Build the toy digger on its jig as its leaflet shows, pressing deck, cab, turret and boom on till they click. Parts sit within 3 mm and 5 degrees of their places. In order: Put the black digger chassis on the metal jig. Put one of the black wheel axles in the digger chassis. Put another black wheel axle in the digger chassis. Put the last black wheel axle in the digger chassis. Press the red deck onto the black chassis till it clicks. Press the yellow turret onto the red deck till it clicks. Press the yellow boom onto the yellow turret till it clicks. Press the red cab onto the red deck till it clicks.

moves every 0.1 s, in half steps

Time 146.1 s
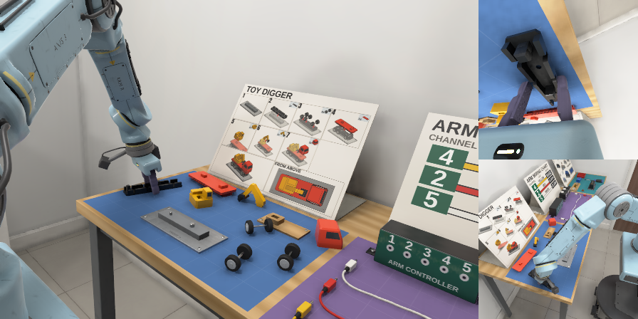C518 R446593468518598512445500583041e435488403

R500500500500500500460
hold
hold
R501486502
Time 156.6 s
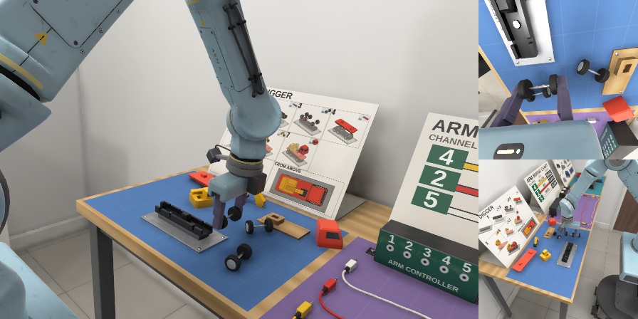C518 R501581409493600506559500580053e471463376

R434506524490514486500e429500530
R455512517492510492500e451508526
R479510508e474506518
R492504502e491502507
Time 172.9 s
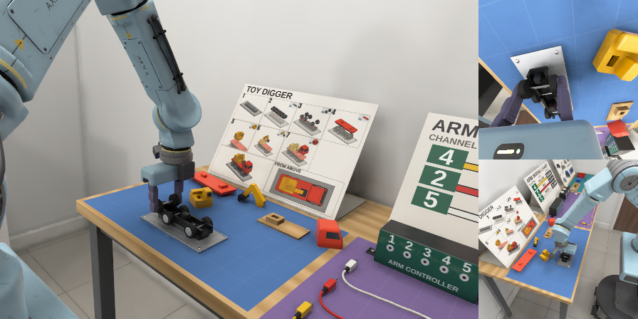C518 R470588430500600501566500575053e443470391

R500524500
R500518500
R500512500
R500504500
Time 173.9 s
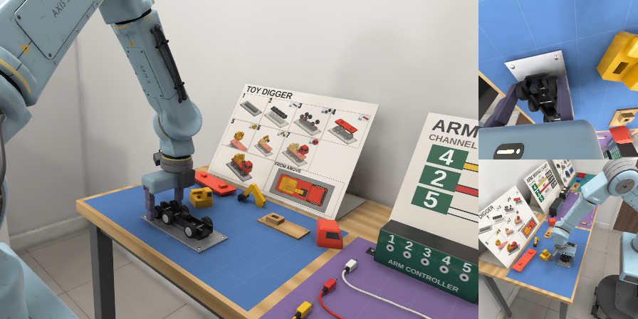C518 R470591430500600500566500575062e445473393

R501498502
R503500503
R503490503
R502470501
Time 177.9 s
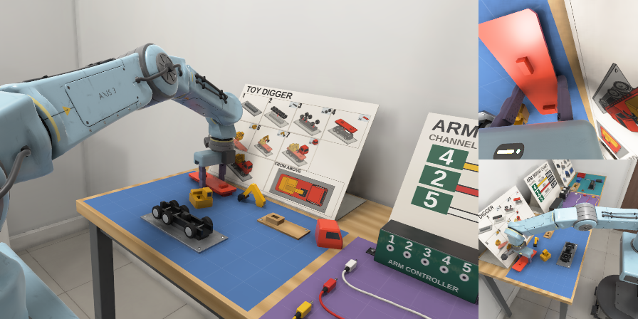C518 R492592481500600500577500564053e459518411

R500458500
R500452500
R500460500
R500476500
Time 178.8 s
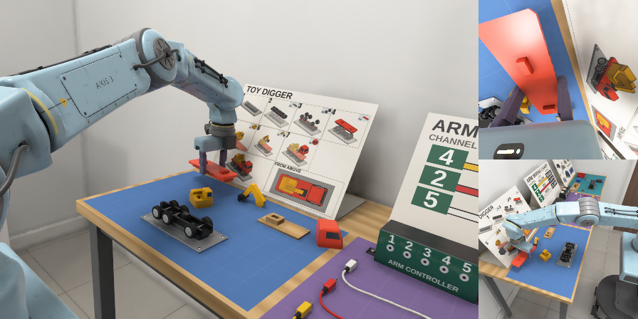C518 R492582481500600500577500564053e458510409

R489470451500496500500
R486480435500496500500
R483486422500494500500
R481492410500494500500
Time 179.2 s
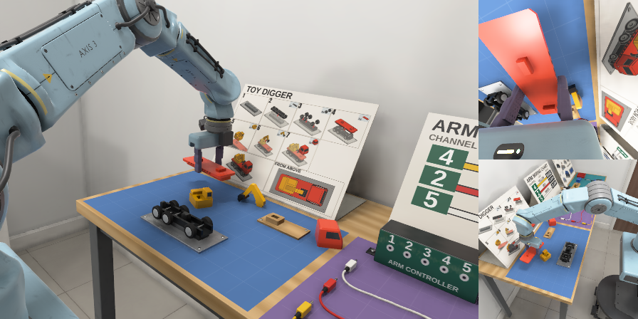C518 R489577467500600501574499567053e452491404

R479498402498494501500
R478500396498492501500
R478500392498492501500
R478500390498492501500
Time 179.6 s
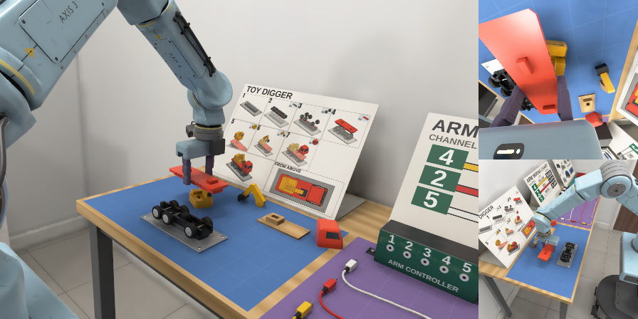C518 R485577445500600501570499571053e448474394

R477502394498492501500
R479506400499494502500
R482508412499494502500
R487514439
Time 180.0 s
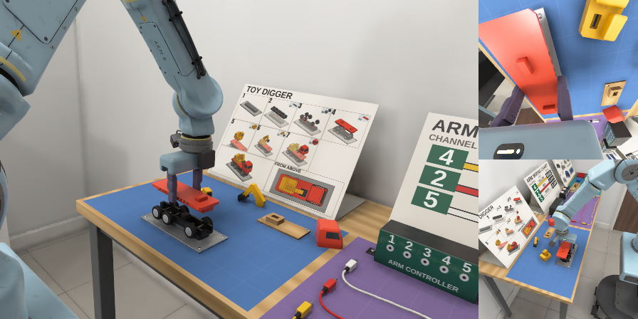C518 R480578424500600501566500575053e449464384

R492514465500498500500
R498508486
R499502496
hold
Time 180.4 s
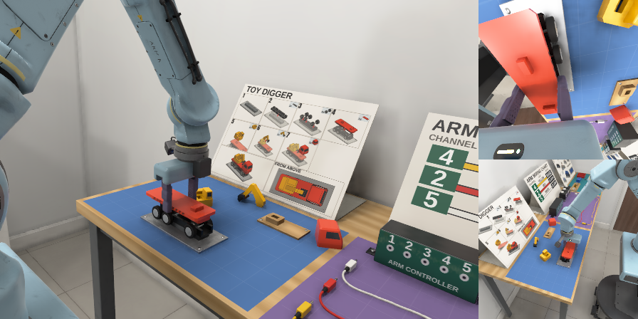C518 R479580419500600501566499575053e449463383

hold
R506500507
R512502513
R511510511
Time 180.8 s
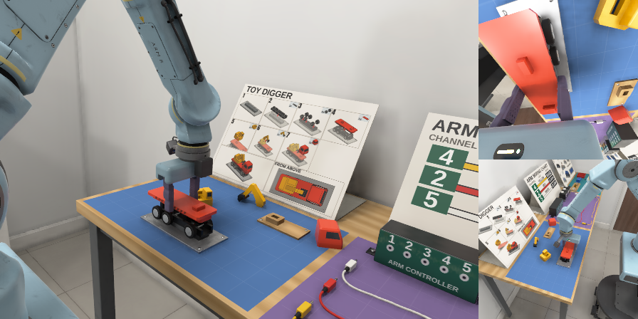C518 R480581420500600501566500575053e450464384

R505516505
R500520500
R498520499
R500520500
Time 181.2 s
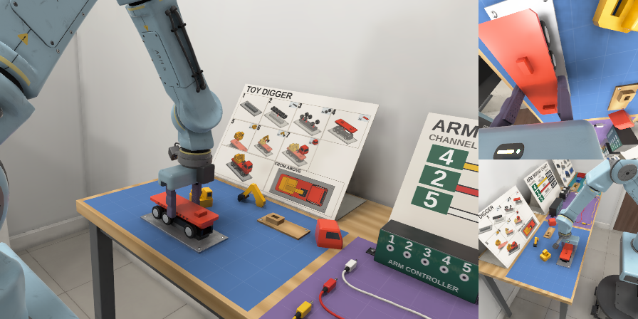C518 R481585421500600501566499575053e451466386

R500518500
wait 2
R500508500
R500504500
R500500500
R500496500
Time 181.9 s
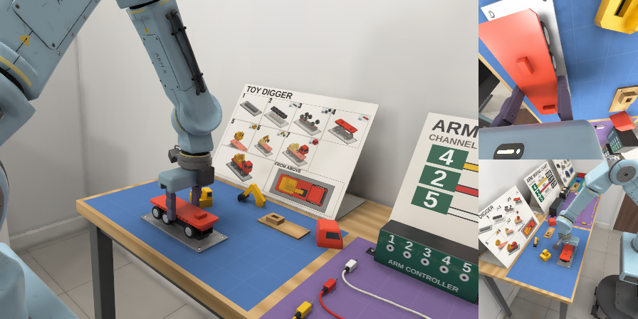C518 R481586421500600501566500575053e452467387

R500494500
hold
hold
hold
R500504500
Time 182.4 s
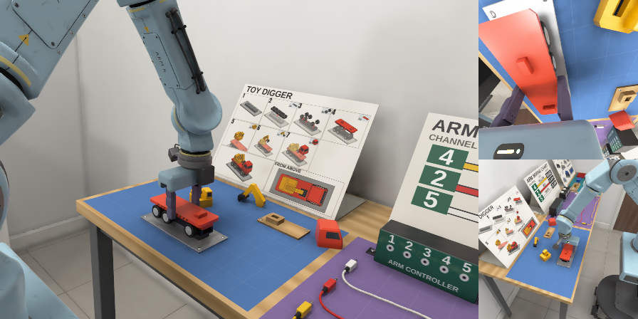C518 R481585421500600501566499575053e452466386

R500508500
hold
R500504500500500500515
R500504500500500500508
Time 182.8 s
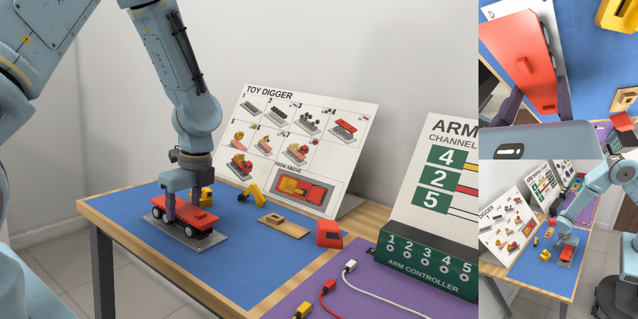C518 R481586421500600501566500575059e452467387

hold
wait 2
R502500501
R503496503
R503478503
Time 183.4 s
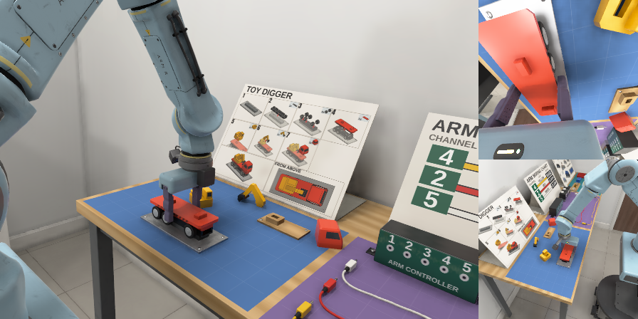C518 R481586421499600501566500575061e452467387

R502458506499500498500
R504446524497508497500
R507450548494516493500
R513478577489526491500
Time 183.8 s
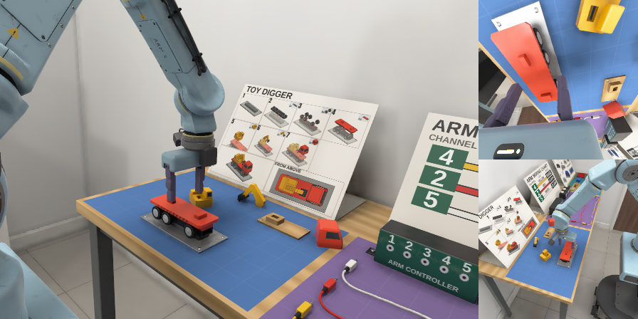C518 R482576427502600499570500571061e446465386

R516508595486534487495
R518526603484534488500
R516530595485532490500
R513526571490526492500
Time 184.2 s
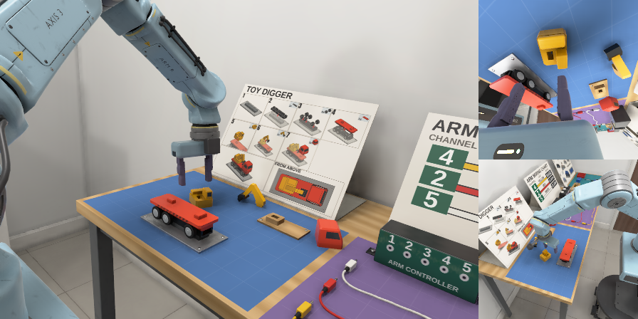C518 R486579447508599486585500552056e440484401

R507520548492518494500
R504510524
hold
hold
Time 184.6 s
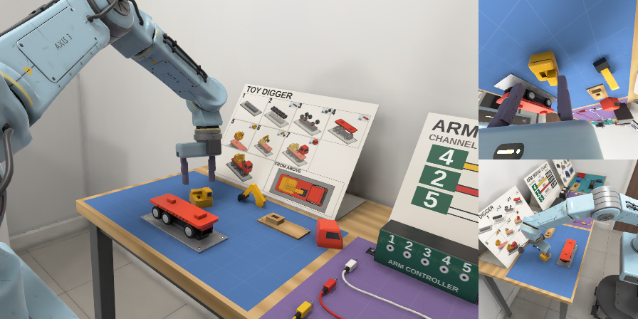C518 R487581454510598481589500545056e440493406

hold
R498500501
R499500498500502500500
R501514496
R502532493
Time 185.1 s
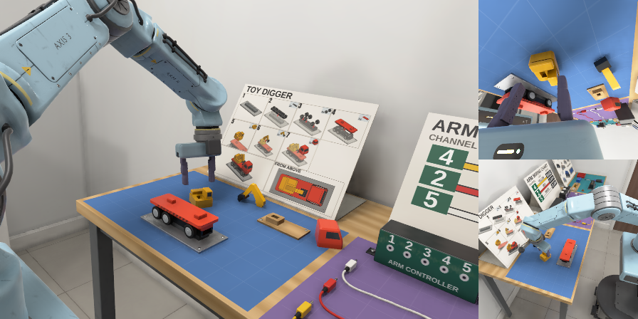C518 R487582453509598481590500544056e440493406

R504546491
R504544491
R502536491
R498522494
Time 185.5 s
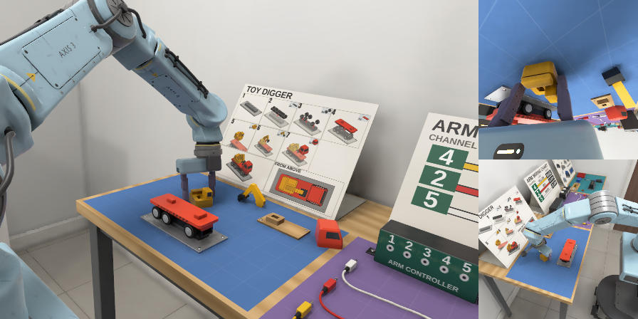C518 R487591452509598481590500544056e441497407

hold
hold
R500500500
R500500500500500500460
R500500500500500500460
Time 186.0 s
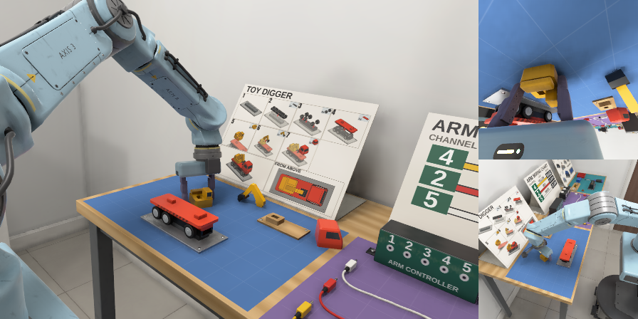C518 R487592451509598481590500544056e441497408

R500500500500500500460
R500500500500500500460
R500500500500500500490
R500500500500500500490
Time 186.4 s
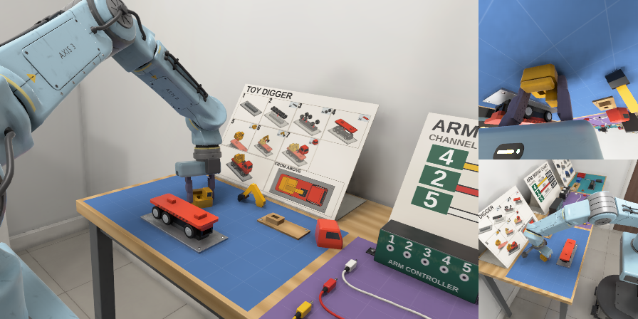C518 R487592451509598481590500544043e441497408

R500490500500500500490
R500470500
R500454500
R500454500
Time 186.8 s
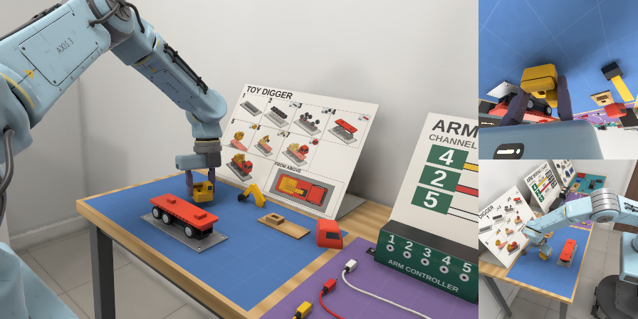C518 R487587451509598482590500544043e440494406

R500466500
R500484500
hold
hold
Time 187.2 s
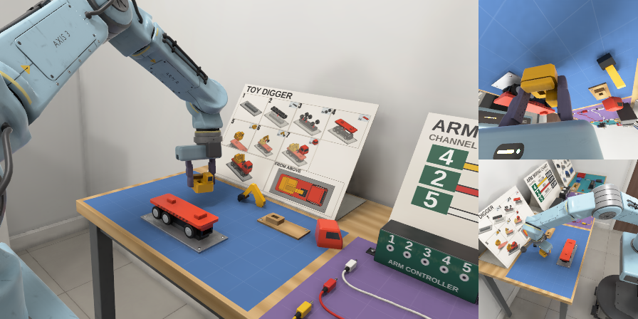C518 R487582451509598481590500544043e440492405

hold
hold
R489492484500492500500
R478480465500482500500
R462466444500472500500
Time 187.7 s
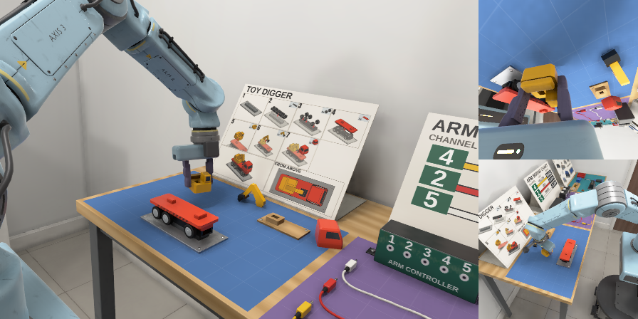C518 R485581448511598482587500550043e438487403

R454462430500466500500e467416447
R450464423500464500500e469416440
R450474425498464501500
R462496444498474501500
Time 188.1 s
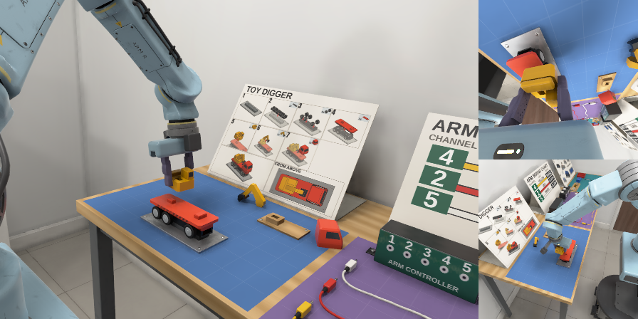C518 R475574432515598486571499571043e431470391

R479514468498486501500
R492516486498494501500
hold
R498500501
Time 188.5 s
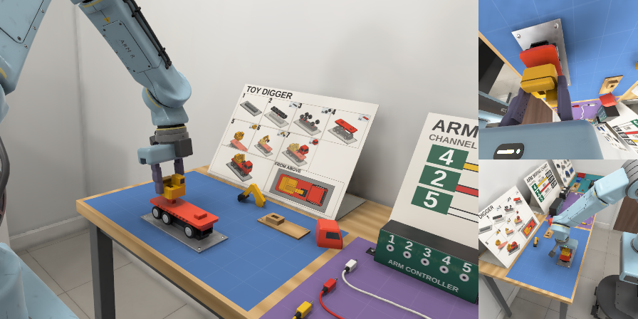C518 R472576427516598486566500575043e429468389

hold
hold
hold
R500510500
